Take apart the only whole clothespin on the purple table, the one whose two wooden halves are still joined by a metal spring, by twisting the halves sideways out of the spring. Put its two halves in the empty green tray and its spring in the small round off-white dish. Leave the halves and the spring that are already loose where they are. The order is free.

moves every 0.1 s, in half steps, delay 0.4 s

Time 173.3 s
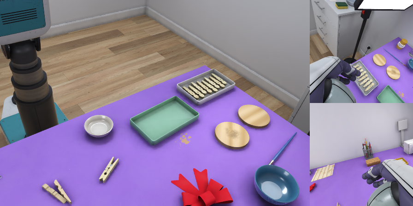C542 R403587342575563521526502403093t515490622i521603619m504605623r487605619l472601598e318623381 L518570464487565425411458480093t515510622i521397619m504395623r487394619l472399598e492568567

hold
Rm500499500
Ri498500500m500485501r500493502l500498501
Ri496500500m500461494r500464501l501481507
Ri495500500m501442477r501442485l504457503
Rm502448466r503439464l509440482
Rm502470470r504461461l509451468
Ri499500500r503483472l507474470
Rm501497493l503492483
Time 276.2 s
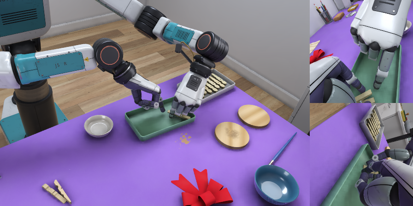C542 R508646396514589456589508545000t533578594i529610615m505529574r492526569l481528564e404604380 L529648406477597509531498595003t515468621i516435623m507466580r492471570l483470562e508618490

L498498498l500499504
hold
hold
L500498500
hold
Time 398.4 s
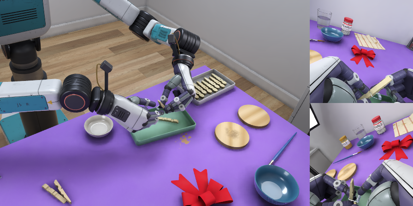C542 R514634391565540565565516426003t515533622i515566623m506536587r491531578l482532570e385618375 L521636395437556446430489570003t514462623i523444621m505444622r492471564l483469556e502632511

Rt500504500i500498500
Rt500501499i499505501
Rt501505497i501500500m500500498r500499498l501500499
Rt501510496i501494499m500498496r500499496l501499496
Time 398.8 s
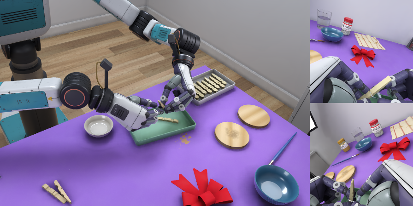C542 R514633391567540563563515424000t515537622i516563622m506536587r491531578l482532570e385618375 L521636395437556446430489570003t515462623i523444622m505444622r492471564l483469556e502632511

Rt501511496i501491498m500498496l502499496
Ri501491498m500498496r500499496l502499496
Rt502517492i503484495m500498496r500499496l501500496
Rt504526485i505473490m500498496r500499496l501499496
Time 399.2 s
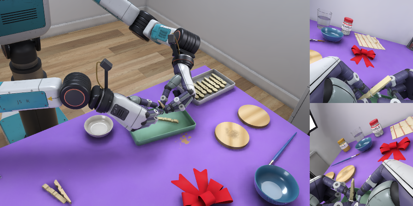C542 R514633391567540563563515424000t515538622i515565623m506536587r491531578l482532570e385618375 L521636395437556446430489570003t515462623i523444622m505444622r492471564l483469556e502632511

Rt504528484i505472489m501498496r500499496l501499496
Rm501499496r500499496l501500496
R498500502504492500500t503526485i505472489m500499496r500499496
R498502500508480503500m500499496r500499496e507480493
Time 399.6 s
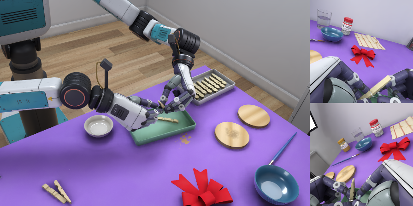C542 R514633391567540563563515424000t516540621i516563622m506535583r492530574l483531565e385617375 L521636395437556446430489570003t515462623i523444622m505444622r492471564l483469556e502632511

R498500498512472505500m500499496r500499496l500500498
R498500500513468507500m500499496r500500496
R498496502514466505500t503525486m500499496
R495498506516466505500i505471488m500499496r500500497
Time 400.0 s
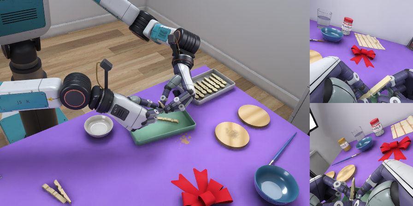C542 R514633391566540564564515425000t516542620i516562622m507534581r492529570l484530560e385616375 L521636395437556446430489570003t515462623i523444622m505445622r492471564l483469556e502632511

R496498504512474503500t502519490i503480492m501499496r500500497
R498498504506486501500t503519489m501499496e515496507
Rt499492504i498512502m500502510r499502509l499501511
Rt499495504i498508501m499503513r499503513l499502514
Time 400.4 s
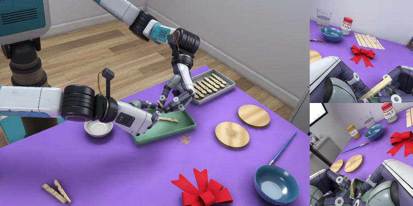C542 R513634391547535581579525444000t516547618i517557621m506534576r492528566l483530557e389615376 L521636395437556446430489570003t515462623i523444622m505445622r492471564l483469556e502632511

R500498500t499497504i498505501
Ri500502500
Rt499502500i500501500
Ri500499500
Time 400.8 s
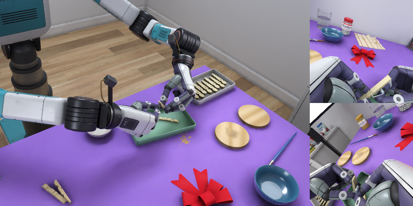C542 R512633392536530588585529456000t516548618i518557621m507534574r492528565l483530557e394615378 L521636395437556446430489570003t515462623i523444622m505445622r492471564l483469556e502632511

Ri500502500
Ri500501500
Ri500499500 Lt504465480m500519489
Ri500501500
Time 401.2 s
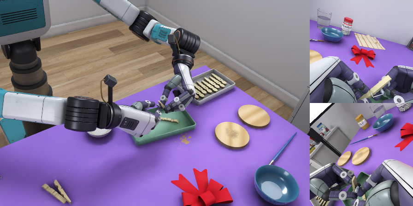C542 R512633392536530588585529456000t516542623i516564622m506536584r491531578l482532570e394615378 L521636395437556446430489570003t515462623i523444622m505445622r492471564l483469556e502632511

hold
Ri500499500
Ri500501500
hold
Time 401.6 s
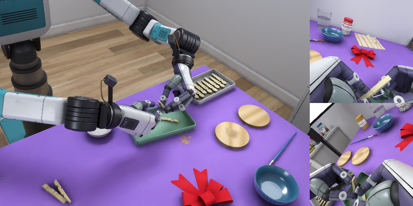C542 R512633392536530588585529456000t516542623i516564622m506537586r491531578l482532570e394615378 L521636395437556446430489570003t515462623i523444622m505445622r492471564l483469556e502632511

Ri500499500
Ri499500500
hold
Ri500499500
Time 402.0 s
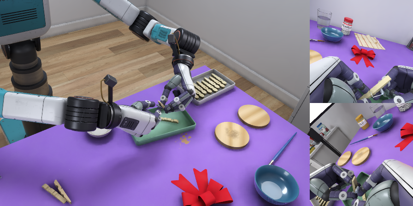C542 R512633392536530588585529456000t516542623i516564622m506537586r491531578l482532570e394615378 L521636395437556446430489570003t515462623i523444622m505445622r492471564l483469556e502632511

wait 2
Ri501497499
Ri501495499
Ri500498500
Ri499503501
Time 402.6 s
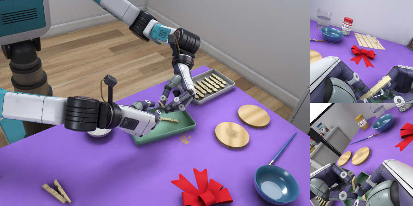C542 R512633392536530588585529456000t516542623i516564622m506537587r491531578l482532570e394615378 L521636395437556446430489570003t515462623i523444622m505445622r492471564l483469556e502632511

Ri499503501
Ri500499500
R498498500t499493499
R487496491498500498500t499490499i500501500 L500500502502498502500
R475494484494500495500 L500502502506496505500
R477492488483500492500 L498502502511494509500t503465480m500518490
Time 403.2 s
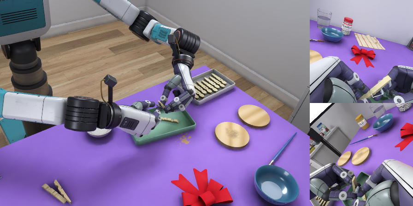C542 R512633392536530588585529456000t516542623i516563622m506537587r491531578l482532570e394615378 L521636395437556446430489570003t515462623i523444622m505445622r492471564l483469556e502632511

R486488499473500487500 L498504502517492512500
R491486505469500485500t500499500 L498506504521492514500
R493488505469500483500 L498506504521490516500m499520489
R496488504469500483500 L498504504519490516500
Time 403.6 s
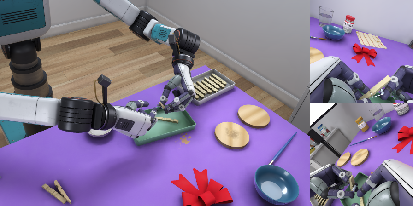C542 R509633390537533587585526454002t515533622i516563622m506537587r491531578l482532570e391615377 L521636396437556447429485569003t515462623i523444622m505445622r492471564l483469556e502631511

R498490504469500485500 L498504504519490514500
R500492504467500485500e487486489 L498506504521490514500
R500496504467500485500e489488491 L498504504521490516500
R500498502469500485500 L498504504519490516500
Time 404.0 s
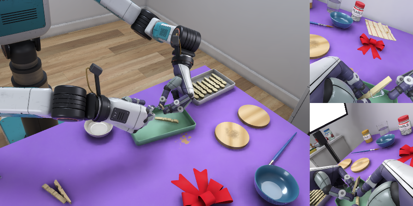C542 R508631390541546579587507451003t515532622i516563622m506537587r491531578l482532570e385614374 L521637396434557450427470561003t514462623i523444622m506444623r492471564l483469556e503629508

R502500504469500485500 L498504504519492514500
R503502506469500483500 L498504504519492514500
R503500506469500483500 L498502504519490516500
R501502506469500485500 L496504504521490516500
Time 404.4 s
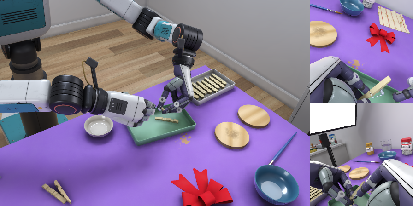C542 R508630390548560564586483452003t515532622i516563622m506537587r491531578l482532570e382612372 L520639397431556454428451548003t514462623i523444622m505444623r492471564l483469556e505626505

R501502506469500485500 L498502504521490514500
R502502504469500485500 L498504502519490514500
R503502506469500485500 L498504502519492516500
R508506505469500483500 L498502502517492514500
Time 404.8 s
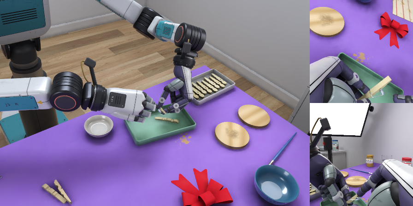C542 R509631391556567549583461459003t515532622i516563622m506537587r491531578l482532570e381613371 L520640398428554456431436535003t514462623i523444622m505444623r492471564l483469556e506624502

R510512505471500485500 L498500502513494509500
R514514505481500490500 L498500502508496505500
R516514505
R510510503
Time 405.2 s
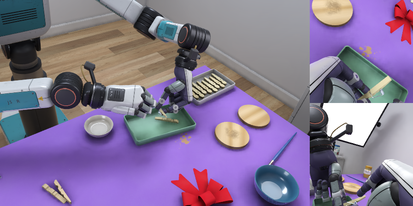C542 R510632391563570533577444470003t515532622i516563622m506537587r491531578l482532570e380618373 L519641399425552459437425520003t514462623i523444622m505444623r492471564l483469556e507622497

hold
hold
hold
R500502502497500492500 L498496500503500510500
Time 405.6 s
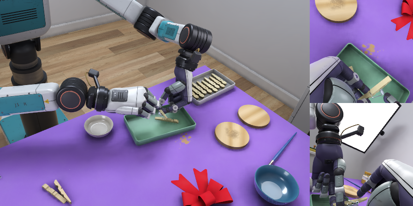C542 R513635392568569525574436477003t515532622i516563622m506537587r491531578l482532570e381623377 L519641399424551460439422514003t514462623i523444622m505444623r492471564l483469556e507621495

R500504504491500483500 L498494500506500519500
R501506506488500481500 L500494500506502521500
R504504504490500481500 L498494502506502519500
R506506505495500488500 L498496502503500512500
R510506503
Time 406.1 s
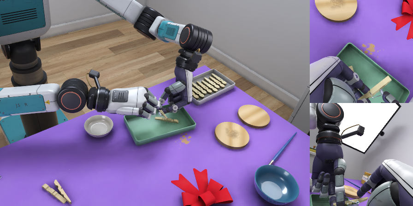C542 R513635392569568524572434478003t515532622i516563622m506537587r491531578l482532570e382625378 L519641399423549460442420514003t514462623i523444622m505444623r492471564l483469556e507621494

Lt505465480m500520488
hold
hold
Rt500503500i500497499
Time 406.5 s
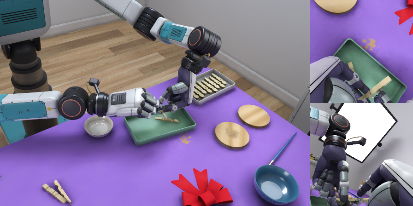C542 R514636393577560520563424483003t515532622i516563622m506537587r491531578l482532570e381631382 L518639399417540462453412511003t514462623i523444622m505444623r492471564l483469556e507619490

Rt500504500i501495499
Ri500498500
Rt500504501i500503501
hold
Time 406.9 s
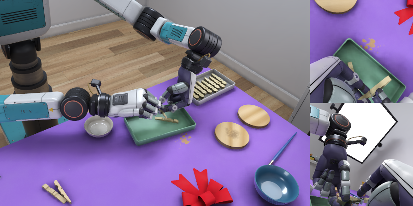C542 R515636393578560520563424483003t515532622i516563622m506537587r491531578l482532570e382632383 L518639399417540462453412511003t514462623i523444622m505444623r492471564l483469556e507620490

Rt500504500i500499500
Rt500505499i500496499
Rt500506499i500495499
hold
